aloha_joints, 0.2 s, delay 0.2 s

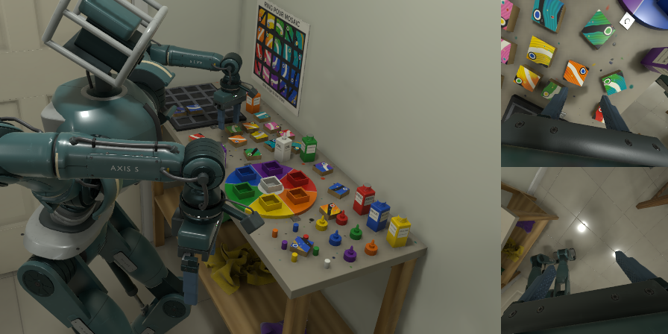R joints 1 130 6 102 131 -88 13, 361 -411 301, 0 0 -100, 0 -100 0, 110. L joints 93 119 -94 117 -92 89 -34, 220 537 82, 1 0 -100, -54 -84 0, 60. Torso joints 328. Base. Camera 513 -1056 923, -11 84 -53, 98 17 7
[1.617, 2.069, -1.642, 2.049, -1.606, 1.548, -0.586, 0.55, 0.025, 2.276, 0.104, 1.781, 2.286, -1.537, 0.227, 1.00, 0.328, 0.000, 0.000, 0.000]

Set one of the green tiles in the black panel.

[1.569, 1.765, -1.657, 2.015, -1.611, 1.492, -0.786, 0.55, 0.026, 2.277, 0.105, 1.779, 2.287, -1.539, 0.226, 1.00, 0.327, 0.000, 0.000, 0.000]
